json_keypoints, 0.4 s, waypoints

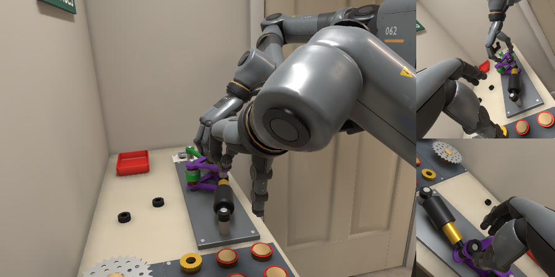R 504 -112 129, 1 0 -100, 97 25 1, 43, tips 17 17 123, 26 76 125, 6 76 125, -13 40 67. L 516 165 190, 9 -33 -94, -25 91 -34, 96, tips 17 13 122, 29 -106 123, 6 -107 125, -13 -40 67. Base. Camera 602 583 395, -10 -95 -31, -99 12 -5
{"right": {"points": [503.7, -112.4, 248.7, 474.0, -120.3, 128.6, 534.7, -104.5, 128.9], "thumb": [16.5, 16.9, 123.3], "index": [26.2, 76.3, 124.8], "middle": [5.6, 75.9, 124.8], "ring": [-13.1, 40.3, 66.7]}, "left": {"points": [506.3, 204.4, 303.3, 502.1, 217.8, 170.7, 530.8, 112.5, 210.0], "thumb": [16.9, 13.0, 121.9], "index": [29.1, -106.0, 123.5], "middle": [5.6, -106.9, 124.6], "ring": [-13.1, -40.0, 66.9]}, "base": [0.0, 0.0, 0.000]}

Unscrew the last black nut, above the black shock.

{"right": {"points": [500.5, -112.2, 248.7, 469.9, -120.0, 128.7, 530.8, -103.9, 128.7], "thumb": [16.4, 16.1, 123.6], "index": [26.2, 76.5, 125.2], "middle": [5.6, 76.6, 125.0], "ring": [-13.1, 40.3, 66.8]}, "left": {"points": [506.3, 204.6, 303.1, 502.5, 218.7, 170.6, 530.4, 113.0, 209.4], "thumb": [16.9, 12.7, 121.9], "ring": [-12.9, -39.7, 67.0]}, "base": [-0.1, 0.0, 0.000]}
